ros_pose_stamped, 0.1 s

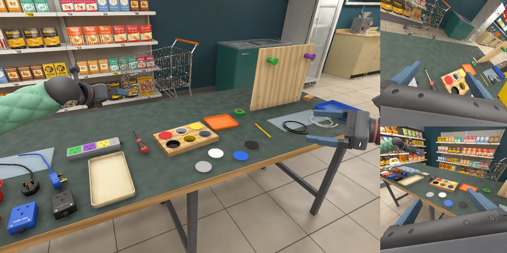R 782 -76 246, 20 96 -20, 95 -14 27, 110. L 684 601 263, 91 10 -41, 23 -93 28, 110. Camera 142 41 550, 79 35 -50, 41 -91 0
right_pose: {position: {x: 0.7821, y: -0.0763, z: 0.2462}, orientation: {x: -0.526, y: -0.568, z: -0.541, w: 0.329}}
right_gripper: {position: 0.1100}
left_pose: {position: {x: 0.6844, y: 0.6011, z: 0.2629}, orientation: {x: 0.820, y: 0.178, z: 0.541, w: 0.055}}
left_gripper: {position: 0.1100}

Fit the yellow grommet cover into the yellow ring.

right_pose: {position: {x: 0.7821, y: -0.0763, z: 0.2463}, orientation: {x: -0.526, y: -0.568, z: -0.542, w: 0.329}}
left_pose: {position: {x: 0.7153, y: 0.5906, z: 0.2525}, orientation: {x: 0.831, y: 0.171, z: 0.527, w: 0.049}}
